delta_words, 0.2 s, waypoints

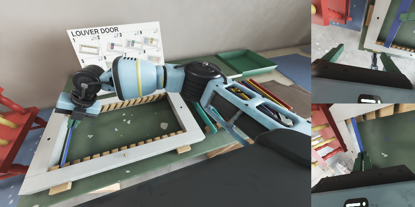R -305 344 183, -59 76 -29, 73 65 21, 5. L -396 229 29, 0 100 0, 96 0 28, 110. Base. Camera 1258, 0 77 63, 100 0 0

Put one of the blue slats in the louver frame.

R left 7 down 8 near 2 close 5 L right 0 B500500500
